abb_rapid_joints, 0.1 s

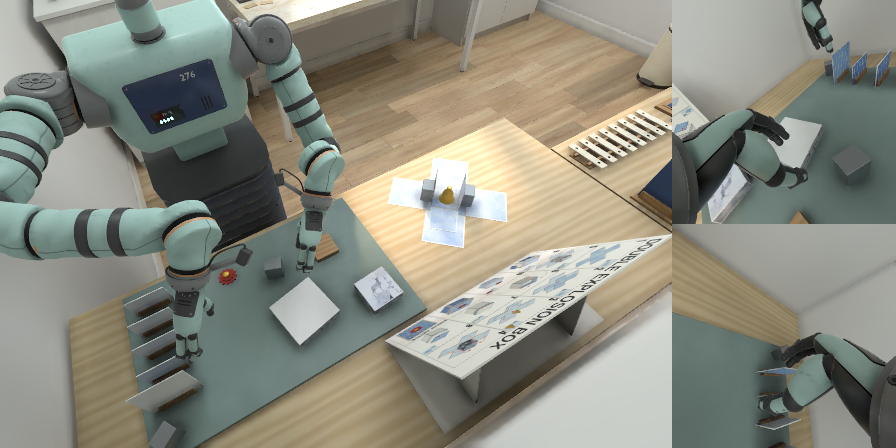R joints 94 42 -82 89 104 -120 144, 564 -141 160, -13 -9 -99, 78 -63 -5, 55, tips 13 6 104, 18 73 105, 3 74 106. L joints 30 13 -9 115 69 -109 54, 483 79 108, -9 -35 -93, -93 36 -4, 46, tips 13 -10 104, 18 -68 105, 4 -69 105. Torso joints 240. Base. Camera 880 -9 740, -54 25 -80, 49 87 -7
T_ROB_R: MoveAbsJ [94.0,41.7,-82.3,89.3,103.8,-120.4,144.0], vmax, fine, tool0;
T_ROB_R: g_MoveTo 55.2;
T_ROB_R: Set_thumb [12.5,5.6,104.5];
T_ROB_R: Set_index [17.7,73.2,105.2];
T_ROB_R: Set_middle [3.3,73.5,105.5];
T_ROB_L: MoveAbsJ [30.5,12.9,-9.2,114.5,69.0,-108.8,53.7], vmax, fine, tool0;
T_ROB_L: g_MoveTo 45.7;
T_ROB_L: Set_thumb [12.8,-10.1,104.4];
T_ROB_L: Set_index [17.6,-68.3,105.4];
T_ROB_L: Set_middle [3.7,-68.6,105.3];
Set_torso [239.5];
Set_base [0.0,0.0,0.0];

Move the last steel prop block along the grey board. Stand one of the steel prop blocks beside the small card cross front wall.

T_ROB_R: MoveAbsJ [91.0,44.8,-79.2,81.0,99.8,-116.1,136.1], vmax, fine, tool0;
T_ROB_R: g_MoveTo 55.4;
T_ROB_R: Set_thumb [12.7,5.5,104.5];
T_ROB_R: Set_index [17.7,73.4,105.1];
T_ROB_R: Set_middle [3.3,73.7,105.5];
T_ROB_L: MoveAbsJ [28.4,13.6,-15.3,120.2,67.3,-109.3,60.8], vmax, fine, tool0;
T_ROB_L: g_MoveTo 45.9;
T_ROB_L: Set_thumb [13.1,-9.5,104.5];
T_ROB_L: Set_index [17.6,-68.4,105.4];
Set_torso [240.3];
Set_base [0.1,-0.2,0.0];
